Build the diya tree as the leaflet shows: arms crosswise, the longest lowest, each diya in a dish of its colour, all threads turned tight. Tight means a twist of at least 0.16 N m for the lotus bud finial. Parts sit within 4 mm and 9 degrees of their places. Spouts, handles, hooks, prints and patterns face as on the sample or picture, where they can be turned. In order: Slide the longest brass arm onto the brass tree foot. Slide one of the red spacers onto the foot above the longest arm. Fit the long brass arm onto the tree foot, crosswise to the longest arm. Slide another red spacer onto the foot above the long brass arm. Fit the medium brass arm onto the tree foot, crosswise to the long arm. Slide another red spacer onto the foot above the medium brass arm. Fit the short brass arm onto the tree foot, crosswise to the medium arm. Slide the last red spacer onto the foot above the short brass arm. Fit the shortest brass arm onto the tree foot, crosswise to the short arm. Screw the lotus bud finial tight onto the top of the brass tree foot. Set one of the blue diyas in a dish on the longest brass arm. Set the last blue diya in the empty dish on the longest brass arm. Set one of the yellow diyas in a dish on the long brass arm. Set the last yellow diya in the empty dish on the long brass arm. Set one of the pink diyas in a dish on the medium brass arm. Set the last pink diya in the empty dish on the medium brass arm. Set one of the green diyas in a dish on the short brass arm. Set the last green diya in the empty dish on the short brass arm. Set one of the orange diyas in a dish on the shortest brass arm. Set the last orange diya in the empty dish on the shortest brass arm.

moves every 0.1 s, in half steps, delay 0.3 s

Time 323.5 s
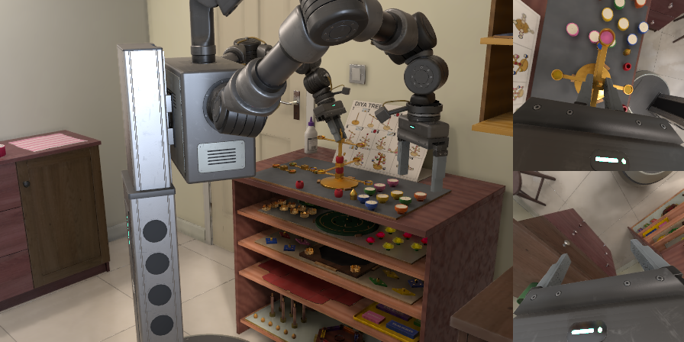C516 R583589523500600500470500595110e533501491 L572617712535587464429500429021e493546764

hold
hold
hold
hold
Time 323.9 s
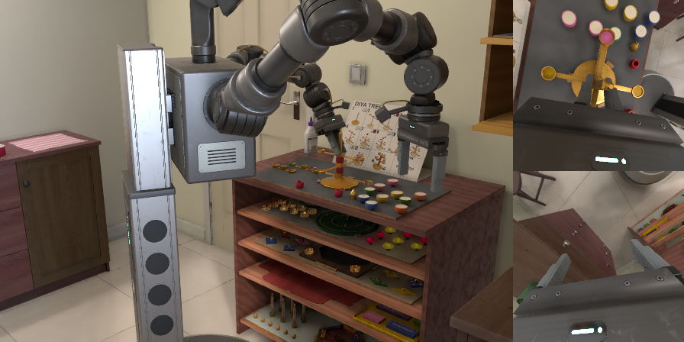C516 R583589523500600500470500595110e533502491 L572625712535586464429500429021e494549764

L500502500500500500511
hold
hold
L500500500
L495490505
